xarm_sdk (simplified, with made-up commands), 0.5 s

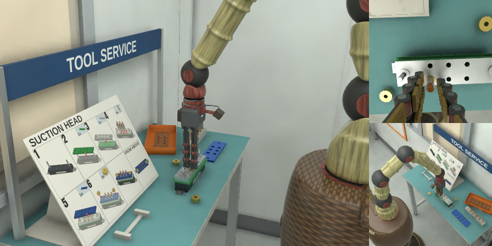R 505 -28 84, -1 0 -100, 12 -99 0, 21. Base. Camera 45 985 605, 41 -85 -34, -90 -44 3
arm.set_servo_cartesian([505.2, -28.4, 83.9, 179.9, 0.4, 6.7])
arm.set_gripper_position(133)
base.move(0.0, 0.0, 0.0)

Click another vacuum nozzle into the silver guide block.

arm.set_servo_cartesian([527.5, -76.2, 124.8, 179.9, 0.3, 6.7])
base.move(0.0, -0.1, 0.0)
